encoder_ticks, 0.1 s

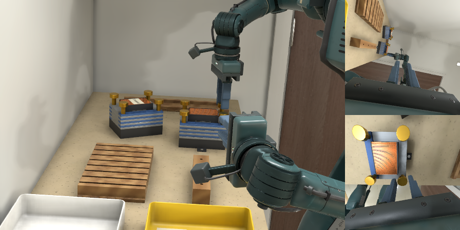R joints 52 84 -68 136 76 -82 49, 290 -310 100, 0 0 -100, 6 -100 0, 31. L joints 7 39 3 100 128 -81 17, 410 212 219, 9 -100 1, 1 1 100, 17. Torso joints 428. Base. Camera 646 1118 553, -15 -94 -32, -99 14 5
2635,2998,1274,3600,2907,1116,2610,31,2126,2497,2082,3183,3507,1129,2243,17,428,0,0,2048

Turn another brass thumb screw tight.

2631,2998,1279,3600,2906,1114,2269,31,2126,2497,2082,3184,3507,1129,2243,17,428,0,0,2048
